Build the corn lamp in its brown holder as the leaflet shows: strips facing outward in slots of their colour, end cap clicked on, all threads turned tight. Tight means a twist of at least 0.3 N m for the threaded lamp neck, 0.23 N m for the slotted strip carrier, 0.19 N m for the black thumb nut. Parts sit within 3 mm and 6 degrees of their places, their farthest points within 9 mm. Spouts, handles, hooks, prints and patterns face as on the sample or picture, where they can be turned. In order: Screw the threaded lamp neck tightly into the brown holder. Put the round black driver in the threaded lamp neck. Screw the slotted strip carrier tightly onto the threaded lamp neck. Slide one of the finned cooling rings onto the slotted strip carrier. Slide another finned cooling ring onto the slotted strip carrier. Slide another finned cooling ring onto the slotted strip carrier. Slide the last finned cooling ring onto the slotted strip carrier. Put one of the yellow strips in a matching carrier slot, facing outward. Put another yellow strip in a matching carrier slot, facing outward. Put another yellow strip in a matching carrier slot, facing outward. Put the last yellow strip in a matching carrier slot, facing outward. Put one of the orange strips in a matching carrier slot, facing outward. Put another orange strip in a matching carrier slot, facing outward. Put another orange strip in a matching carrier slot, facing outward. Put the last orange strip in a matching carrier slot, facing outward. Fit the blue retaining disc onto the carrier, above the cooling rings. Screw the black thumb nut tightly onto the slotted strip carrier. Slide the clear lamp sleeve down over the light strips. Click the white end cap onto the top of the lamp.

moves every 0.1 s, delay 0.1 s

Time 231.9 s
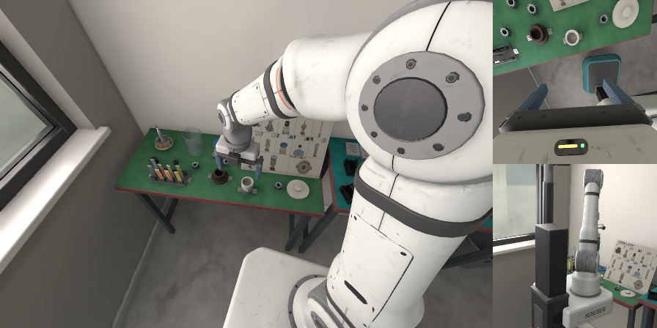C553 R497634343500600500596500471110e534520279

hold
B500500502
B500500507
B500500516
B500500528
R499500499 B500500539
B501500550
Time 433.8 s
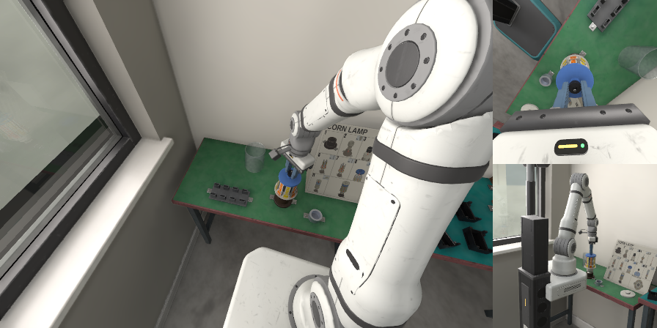C553 R542652354500600500456500590023e546523293

R501499499500560500500
R501499499500559500500
R500500499500559500500
R500499499501560500500
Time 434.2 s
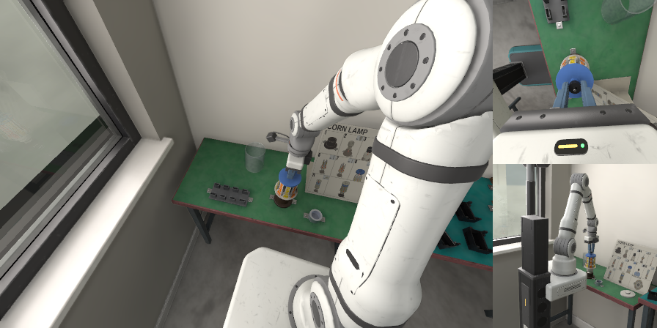C553 R542652354501600500537500593023e546523293

R500499499501560500500
R500499498501560501500
R500499498500559501500
R500499498500559500500
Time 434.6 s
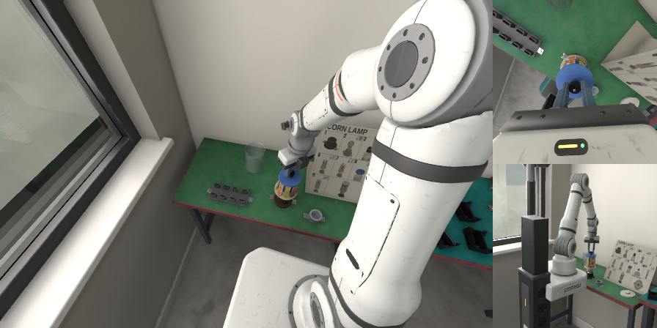C553 R542652354500600500594500535023e546523293

R500499498500560500500
R499500498500560501500
R499500498500560501500
R499499498500559501500
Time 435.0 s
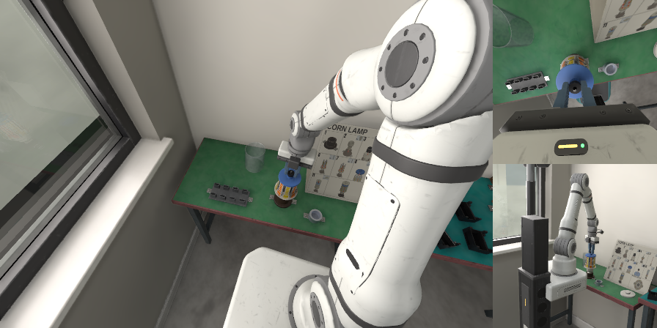C553 R542652354501600500589499454023e546523293

R499499498500559501500
R499499499501560501500
R498499499501560501500
R498499499501560501500
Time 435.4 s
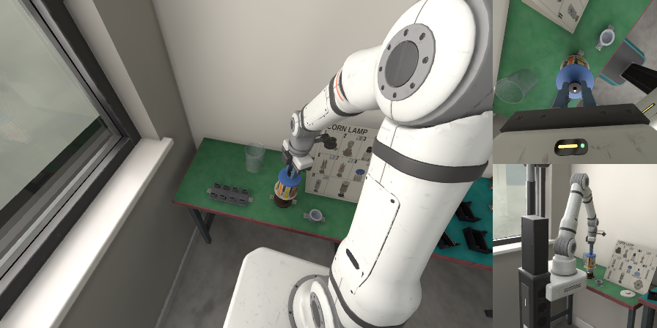C553 R542652354501600500526499403023e546523293

R498499499501559501500
R498500500501559501500
R498500500501560500500
R499499500501560500500
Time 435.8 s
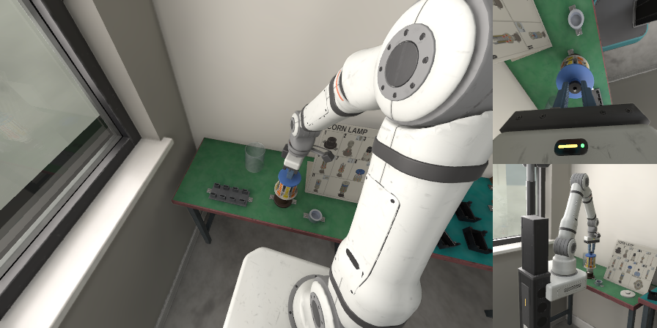C553 R542652354500600499446500416023e546523293

R499499500501554500500
R499499500501534500500
hold
R499499500501502500500
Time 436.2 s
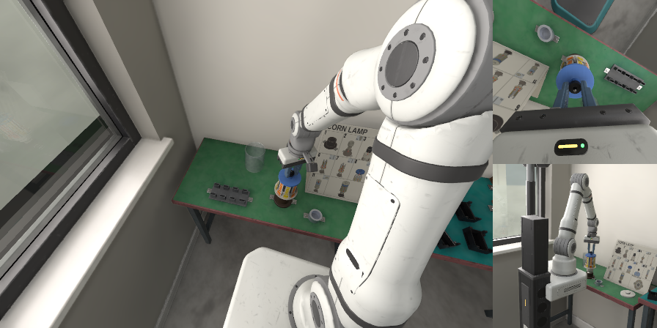C553 R542652354500600499404500471023e546523293

hold
R499499500501500500510
hold
hold
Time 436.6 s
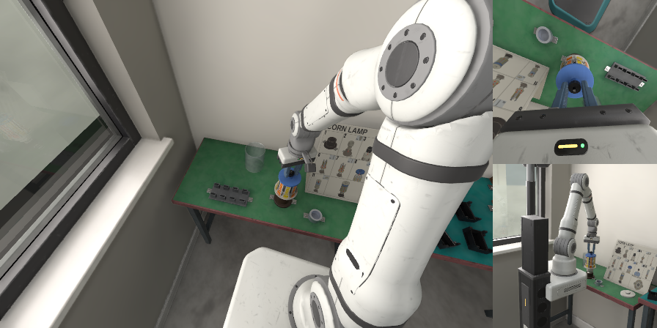C553 R542652354500600500404500473031e546523293

hold
R501500500500495500500
R500500500500475500500
R500500500500454500500
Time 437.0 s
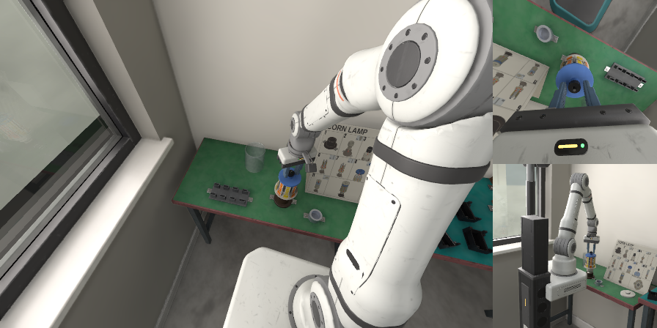C553 R542652354500600500405500468033e546523293

R500500500500443499500
R500500500500441499500
R500500500500440500500
R500500500500440500500
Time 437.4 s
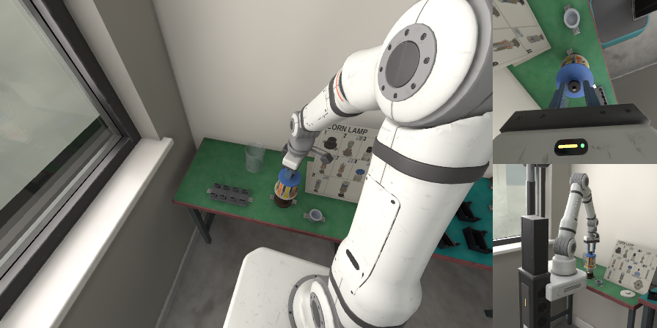C553 R542652354500600500456500410033e546523293

R500500500500441500500
R500500500500441500500
R500500500500440500500
R500500500500440499500
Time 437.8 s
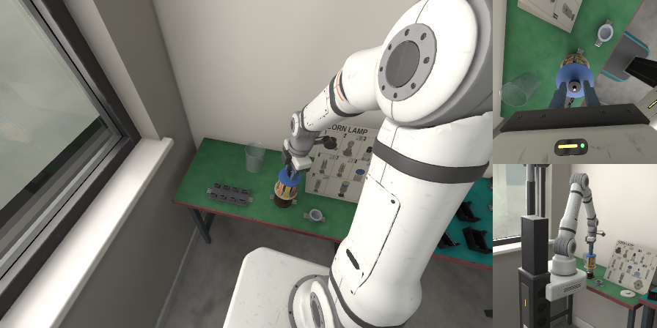C553 R542652354500600500537500407033e546523293

R500500500500441499500
R500499499500441500500
R500499500500441500500
R500500500500440500500
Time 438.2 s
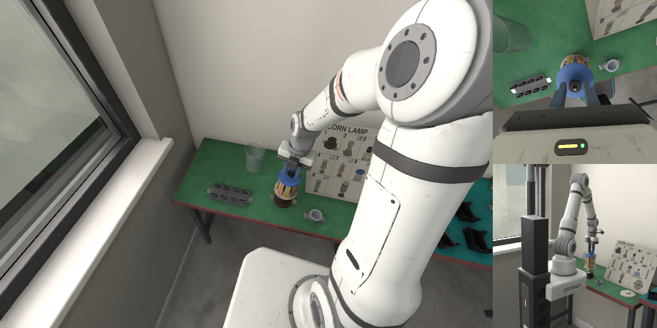C553 R542652354500600500594500465033e546523293

R500500500500440499500
R500500500500441499500
R500499500500441499500
R500500500500440500500
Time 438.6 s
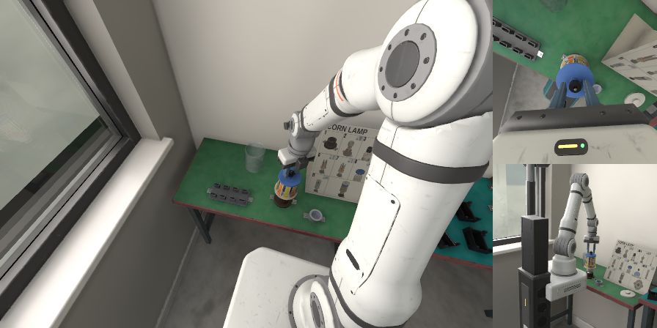C553 R542652354500600500589500546033e546523293

R500500500500440500500
R500500500500441500500
R500500500500441499500
R500500500500441499500
